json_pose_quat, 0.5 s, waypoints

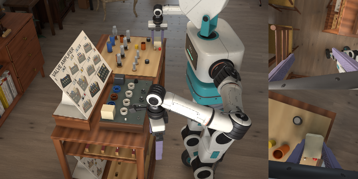R 195 -631 43, -1 -11 -99, -99 15 0, 51. L 400 441 248, 0 0 -100, 0 -100 0, 128. Base. Camera 546 1246 1233, -7 -76 -65, -99 12 -4
{"right": {"position": [0.195, -0.631, 0.043], "rotation": [0.041, 0.651, -0.757, 0.037], "gripper": 0.051}, "left": {"position": [0.400, 0.441, 0.248], "rotation": [0.001, 1.000, 0.001, 0.000], "gripper": 0.128}, "base": [0.000, 0.000, 0.000]}

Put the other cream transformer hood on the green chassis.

{"right": {"position": [0.236, -0.610, 0.130], "rotation": [0.038, 0.688, -0.724, 0.036], "gripper": 0.048}}
